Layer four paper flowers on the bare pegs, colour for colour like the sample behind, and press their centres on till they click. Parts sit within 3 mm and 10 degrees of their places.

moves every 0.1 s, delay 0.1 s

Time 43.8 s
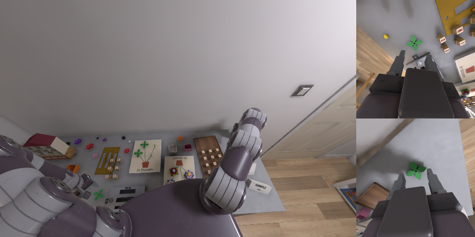C550 R617706378500600500592500460059e586604335 L388689286500600500567500574054e399563278 E483550

R500501499500517500500
R499502499500518500500
R499502498500518500500
R499502498500517500500
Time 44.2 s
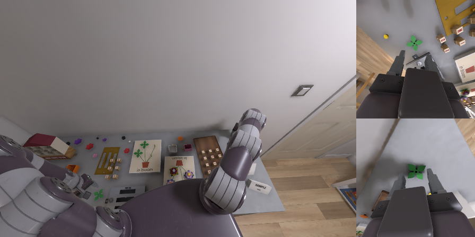C550 R617707378500600500577500437059e586605335 L388689286500600500567500574054e399563278 E483550

R500502498500517500500
R500503499500517500500
R500507499500510500500
R500511499500503500500
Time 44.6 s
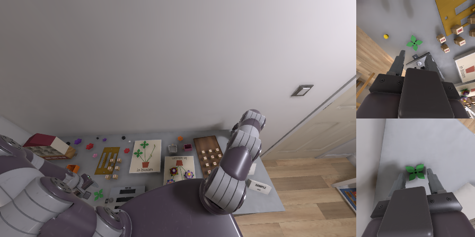C550 R617709378500600500562500421059e586607335 L388689286500600500567500574054e399563278 E483550

R499511499
R500506499
R500502499
hold
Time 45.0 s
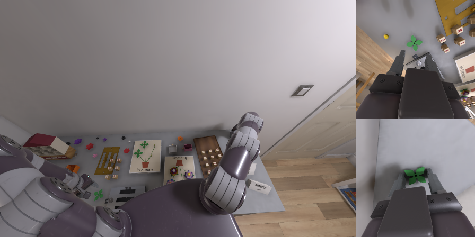C550 R617713378500600500561500421059e586611335 L388689286500600500567500574054e399563278 E483550

R499499499
hold
R499499499500500500485
hold
hold
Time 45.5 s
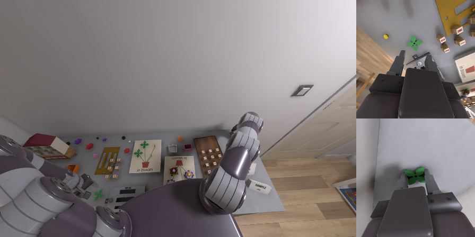C550 R617713378500600500561500421045e586611335 L388689286500600500567500574054e399563278 E483550

R500499499500500500497
hold
R500499499500500500496
R500499499500500500490
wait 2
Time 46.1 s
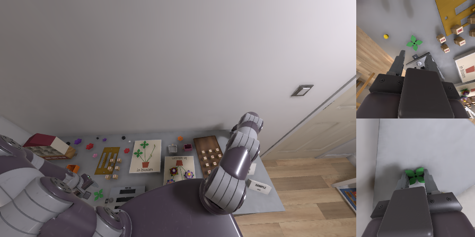C550 R617713378500600500561500421041e586611335 L388689286500600500567500574054e399563278 E483550

R500499499501500500503
hold
hold
R500499499500500500497
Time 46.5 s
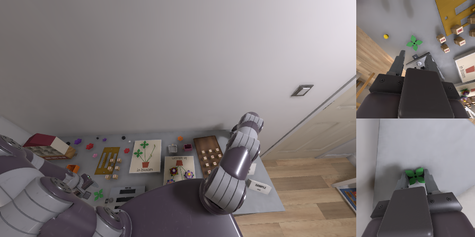C550 R617713378500600500561500421044e586611335 L388689286500600500567500574054e399563278 E483550

hold
hold
R499499499500500500496
R499499499500500500509
hold
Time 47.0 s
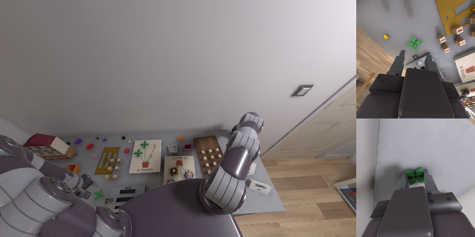C550 R617713378500600500561500421042e586611335 L388689286500600500567500574054e399563278 E483550

R500499499500500500497
R500499499500500500509
hold
hold
hold
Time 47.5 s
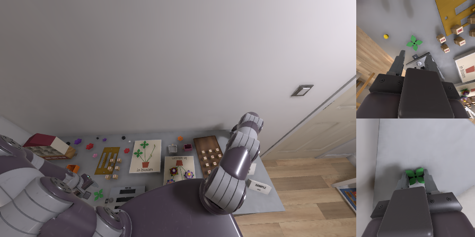C550 R617713378500600500561500421041e586611335 L388689286500600500567500574054e399563278 E483550

hold
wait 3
R499499499
hold
hold
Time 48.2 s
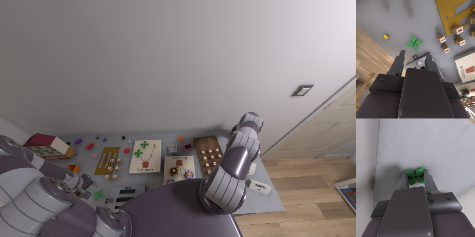C550 R617713378500600500561500421041e586611335 L388689286500600500567500574054e399563278 E483550

hold
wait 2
R500486499 L500505499500504500505
R499473499 L500510499500509500500
R494460498 L499515498500513500500
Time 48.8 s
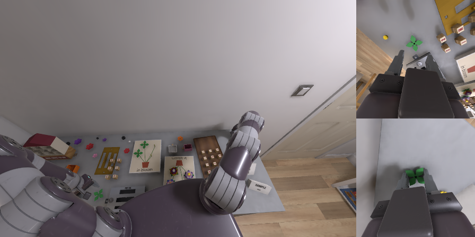C550 R617708378500600500561500421041e586605335 L388691286500600500572500570059e398565279 E483550

R486454497500499500500 L499520498500515500500
R472461496 L499521499500517500500
R459473494499499501500 L499520500501517500500
R452485493 L500517500501513500500
